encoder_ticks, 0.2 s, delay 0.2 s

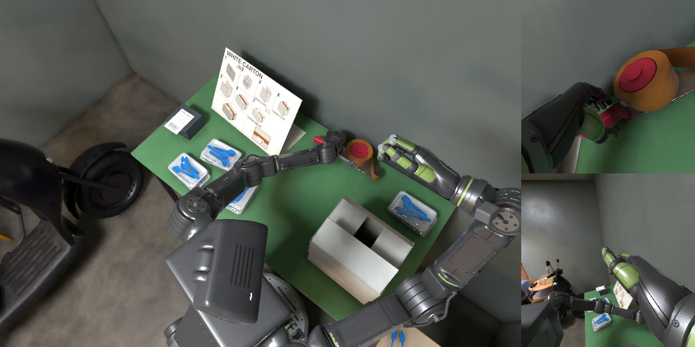R joints 92 14 -14 69 117 -98 24, 393 -63 669, -61 57 -55, 40 82 42, 0, tips 65 95 80, 23 80 105, 5 84 111, -14 78 106, -32 68 91. L joints 52 20 -53 53 5 -57 58, 692 276 35, 14 20 -97, -92 -35 -20, 46, tips 15 -16 124, 21 -77 125, 4 -77 126, -13 -78 121, -27 -80 109. Torso joints 450. Base. Camera 42 -196 1311, 23 40 -89, 79 -61 -7
3097,2206,1891,2828,3384,931,2322,0,65,95,80,23,80,105,5,84,111,-14,78,106,-32,68,91,2642,2277,1444,2645,2103,1394,2705,46,15,-16,124,21,-77,125,4,-77,126,-13,-78,121,-27,-80,109,450,0,0,2048

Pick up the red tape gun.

3097,2206,1891,2828,3384,931,2322,0,65,96,80,23,80,105,5,84,111,-14,78,106,-32,68,91,2640,2273,1444,2638,2098,1401,2709,41,15,-20,124,21,-74,125,4,-72,126,-13,-75,121,-27,-77,109,450,0,0,2048
